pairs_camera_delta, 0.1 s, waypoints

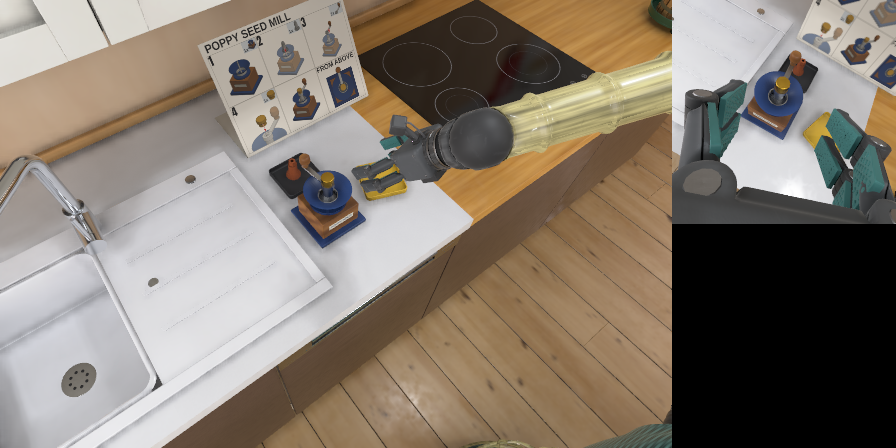R 79 -111 817, -55 4 83, 61 -66 44, 80. Camera 908, 0 -54 -84

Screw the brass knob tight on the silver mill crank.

done
